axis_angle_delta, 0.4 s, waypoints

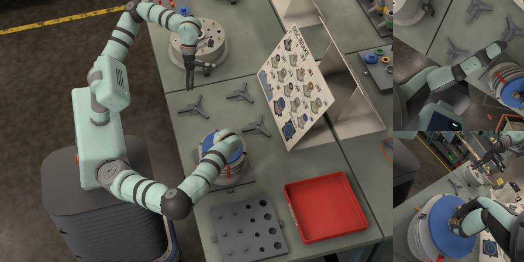R 456 -153 1030, -1 -2 -100, 8 100 -2, 10, tips 13 27 104, 18 51 105, 3 49 105. L 419 112 1112, -21 -89 -41, 9 -44 89, 71, tips 101 -4 42, 19 -89 104, 4 -85 108. Base. Camera 245 -1159 2545, 8 59 -80, 97 -23 -7

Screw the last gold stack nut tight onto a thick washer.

right position: -0.1 0.0 0.1; rotation: 0.03 -0.03 -1.00 27.5; gripper: 0.0; thumb: 0.4 1.1 -0.4; index: -0.1 -1.1 -0.4; middle: 0.0 -0.3 -0.1
left position: 0.0 0.0 0.0; gripper: 7.1; thumb: 0.0 0.0 0.0; index: 0.0 -0.1 0.0; middle: 0.0 -0.1 -0.1
base: 0.0 0.0 0.0
